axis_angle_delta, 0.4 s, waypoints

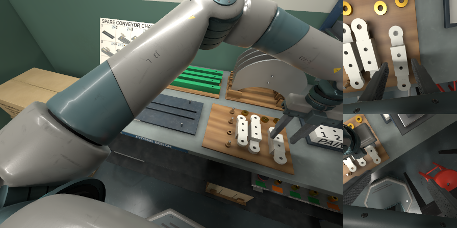R 420 -283 312, 7 -10 -99, -54 -84 4, 128. L 554 -200 76, -1 0 -100, 9 -100 0, 52. Base. Head 26 48. Camera 126 31 513, 61 29 -74, 43 -90 0

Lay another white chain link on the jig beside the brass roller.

right position: 0.0 0.0 0.0
left position: 0.0 0.1 -4.0; rotation: -0.48 -0.57 0.67 0.5
base: 0.0 0.0 0.0
